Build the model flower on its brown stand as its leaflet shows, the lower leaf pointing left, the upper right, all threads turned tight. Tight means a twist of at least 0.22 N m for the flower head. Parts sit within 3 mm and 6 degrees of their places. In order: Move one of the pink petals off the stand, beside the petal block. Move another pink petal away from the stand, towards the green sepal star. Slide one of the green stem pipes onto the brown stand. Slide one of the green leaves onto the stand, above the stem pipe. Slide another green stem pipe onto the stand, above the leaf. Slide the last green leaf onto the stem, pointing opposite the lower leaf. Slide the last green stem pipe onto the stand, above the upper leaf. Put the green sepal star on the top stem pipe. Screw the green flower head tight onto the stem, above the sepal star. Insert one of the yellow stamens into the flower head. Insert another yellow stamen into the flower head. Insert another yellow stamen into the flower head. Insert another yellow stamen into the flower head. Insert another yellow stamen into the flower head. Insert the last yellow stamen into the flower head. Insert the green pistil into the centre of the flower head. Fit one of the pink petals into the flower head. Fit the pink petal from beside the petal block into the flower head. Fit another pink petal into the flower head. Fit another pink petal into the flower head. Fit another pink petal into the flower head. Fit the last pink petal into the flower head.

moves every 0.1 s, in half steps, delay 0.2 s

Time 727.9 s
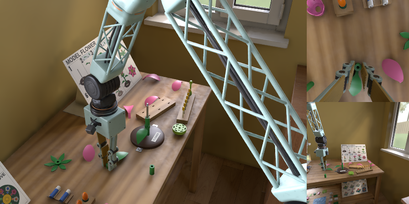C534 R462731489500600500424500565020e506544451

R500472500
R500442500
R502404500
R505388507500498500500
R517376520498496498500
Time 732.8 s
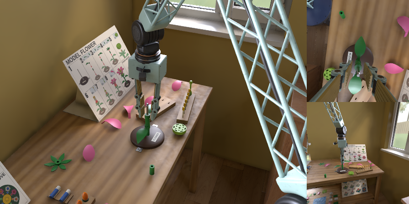C534 R497705531500600501407500536040e539533463

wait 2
R500472500
R500438500
R500400500
R499390494
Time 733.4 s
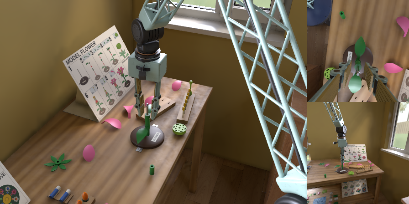C534 R497699531500600501407500536040e540530460

R504418460498506500500
R508462418498514500500
R510516390498520500500
R512542378498520500500
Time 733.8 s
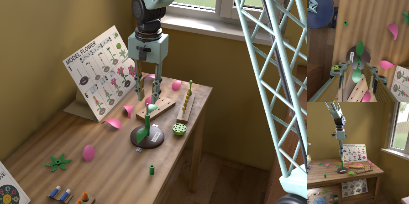C534 R498683524499600501408499540040e546521447

R512558376496520499500
R512560376496520499500
R510566388496518499500
R509574404496516499500
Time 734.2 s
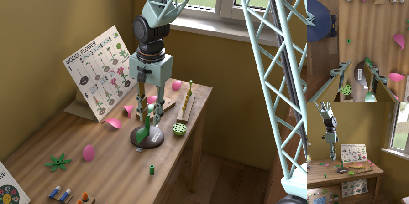C534 R500693499500600502415499553040e545517438

R508584430496512499500
R505586452496508499500
R503580476
R502566488496502501500
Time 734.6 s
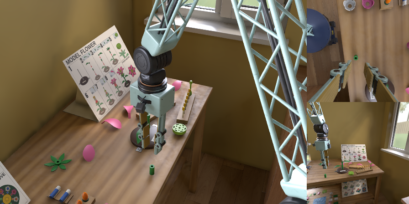C534 R502709483500600502420499561040e537521440

R501538496
hold
R500498500
hold
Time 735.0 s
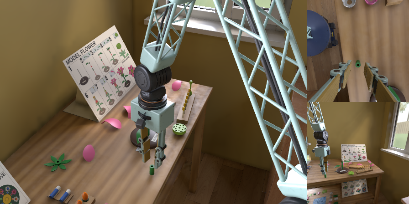C534 R502718481500600500421500561040e532526446

R500504500
R500518500
R500534500
R500544500
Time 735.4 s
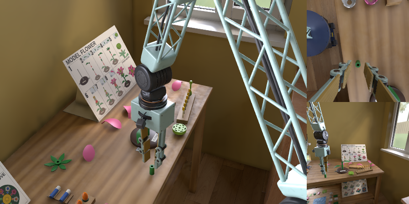C534 R502720482500600500421500561040e532526447

R500542500
R500530502502500500500
R500514502
R500504500
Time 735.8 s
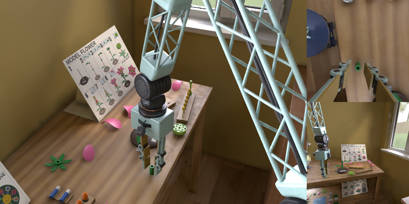C534 R502728482500600500421500561040e527532452

hold
hold
R500500500500500500470
hold
hold
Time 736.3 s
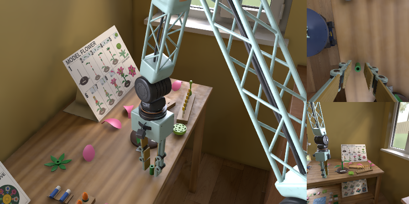C534 R502728482500600500421500561040e526532453

hold
hold
hold
hold
